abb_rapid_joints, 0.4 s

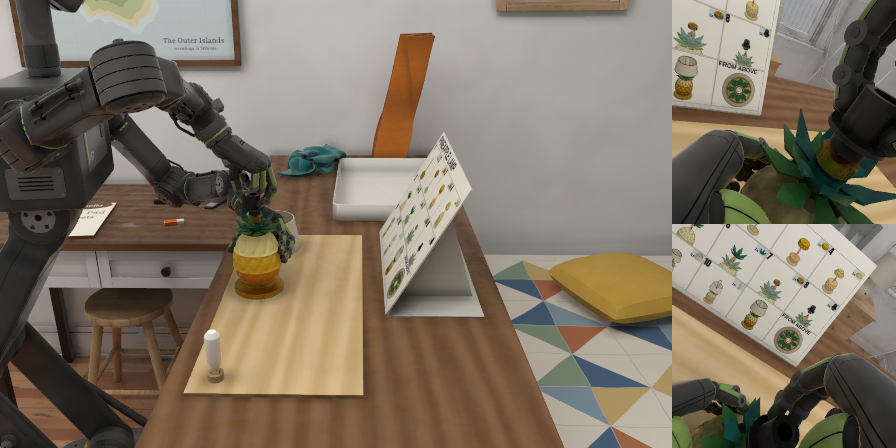R joints 121 40 -116 131 -112 77 -73, 423 -110 208, 0 1 -100, 98 -22 0, 19, tips 14 29 124, 24 64 125, 6 62 124, -10 40 63, -21 39 57. L joints 30 18 -52 104 47 -41 60, 428 -105 97, -23 -85 -47, -97 26 0, 91, tips 15 9 124, 22 -95 126, 5 -98 126, -12 -97 122, -28 -93 107. Torso joints 464. Base. Camera 458 -1341 650, 10 92 -38, 99 -11 -1
T_ROB_R: MoveAbsJ [121.1,39.6,-116.2,130.6,-112.5,76.7,-73.0], vmax, fine, tool0;
T_ROB_R: g_MoveTo 19.2;
T_ROB_R: Set_thumb [14.1,29.0,123.6];
T_ROB_R: Set_index [24.3,64.1,124.7];
T_ROB_R: Set_middle [6.1,62.2,124.0];
T_ROB_R: Set_ring [-10.0,40.2,63.1];
T_ROB_R: Set_little [-20.9,39.1,56.8];
T_ROB_L: MoveAbsJ [30.2,18.0,-51.5,103.7,46.8,-41.1,60.5], vmax, fine, tool0;
T_ROB_L: g_MoveTo 91.1;
T_ROB_L: Set_thumb [15.5,9.3,123.9];
T_ROB_L: Set_index [21.7,-95.3,125.7];
T_ROB_L: Set_middle [4.6,-98.4,126.3];
T_ROB_L: Set_ring [-12.0,-97.4,122.5];
T_ROB_L: Set_little [-27.8,-93.3,107.5];
Set_torso [464.1];
Set_base [0.0,0.0,0.0];

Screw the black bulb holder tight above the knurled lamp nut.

T_ROB_R: MoveAbsJ [118.9,22.1,-114.8,113.3,-87.9,99.1,-29.9], vmax, fine, tool0;
T_ROB_R: g_MoveTo 4.5;
T_ROB_R: Set_thumb [17.0,44.7,119.0];
T_ROB_R: Set_index [23.0,57.3,122.6];
T_ROB_R: Set_middle [6.0,57.8,122.1];
T_ROB_R: Set_ring [-9.9,40.2,59.2];
T_ROB_R: Set_little [-20.7,39.6,53.3];
T_ROB_L: MoveAbsJ [29.9,17.7,-51.6,103.5,46.3,-40.9,60.4], vmax, fine, tool0;
T_ROB_L: g_MoveTo 76.1;
T_ROB_L: Set_thumb [11.7,-19.0,127.7];
T_ROB_L: Set_index [20.2,-73.7,125.7];
T_ROB_L: Set_middle [4.2,-88.4,126.3];
T_ROB_L: Set_ring [-11.6,-93.3,122.8];
T_ROB_L: Set_little [-27.8,-93.2,107.5];
Set_base [0.2,0.0,0.0];
